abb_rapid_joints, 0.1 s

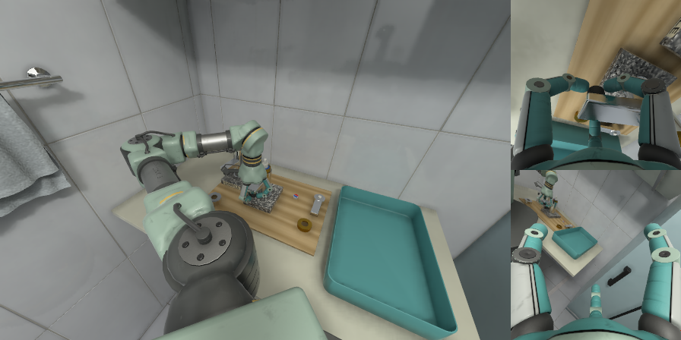R joints 18 52 44 125 -76 98 -139, 301 -285 405, 34 94 -7, 94 -33 7, 142, tips 0 -82 147, 71 41 147, -71 41 147. L joints 97 115 -95 121 -129 113 69, 187 570 101, 0 -1 -100, -18 98 -1, 25, tips 0 21 132, 18 -9 131, -17 -12 132. Torso joints 414. Base. Head 72 35. Camera 42 92 576, 25 77 -58, 95 -31 1
T_ROB_R: MoveAbsJ [17.7,52.4,43.6,125.2,-76.2,97.6,-138.7], vmax, fine, tool0;
T_ROB_R: g_MoveTo 142.1;
T_ROB_R: Set_thumb [0.0,-81.8,146.7];
T_ROB_R: Set_index [70.7,40.8,146.7];
T_ROB_R: Set_middle [-70.7,40.8,146.7];
T_ROB_L: MoveAbsJ [96.9,115.3,-95.4,120.6,-129.1,112.8,68.6], vmax, fine, tool0;
T_ROB_L: g_MoveTo 25.4;
T_ROB_L: Set_thumb [0.0,20.8,132.0];
T_ROB_L: Set_index [17.8,-9.0,131.3];
T_ROB_L: Set_middle [-17.4,-12.4,131.8];
Set_torso [413.9];
Set_base [0.0,0.0,0.0];
Set_head [72.1,35.2];

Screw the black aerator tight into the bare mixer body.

T_ROB_L: MoveAbsJ [93.7,115.4,-93.4,120.9,-127.3,110.2,56.4], vmax, fine, tool0;
T_ROB_L: Set_thumb [0.0,20.4,131.9];
T_ROB_L: Set_index [17.5,-8.5,131.2];
T_ROB_L: Set_middle [-16.9,-11.7,131.5];
Set_base [0.1,-0.1,0.0];
